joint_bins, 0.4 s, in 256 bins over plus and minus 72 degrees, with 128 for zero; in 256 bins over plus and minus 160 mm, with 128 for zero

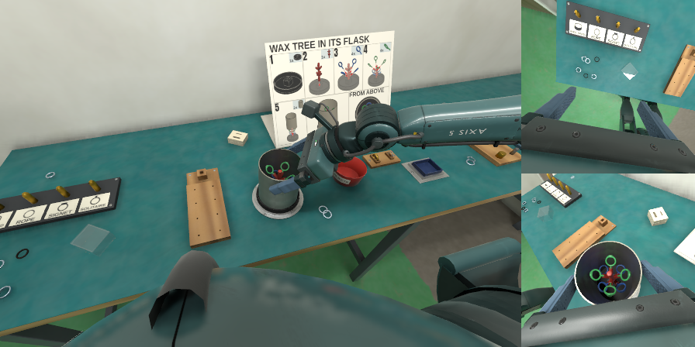R joints 105 69 -122 127 -98 28 2, 423 -156 114, 38 59 -71, 84 -54 0, 110. L joints -17 118 30 105 118 -92 27, 388 379 289, 0 0 -100, 0 -100 0, 110. Torso joints 408. Base. Head -15 48. Camera 105 -20 484, 64 -17 -75, -25 -97 0

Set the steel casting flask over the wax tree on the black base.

139 146 135 135 150 145 109 255 128 128 128 128 128 128 128 255 128 128 128 128 128 128
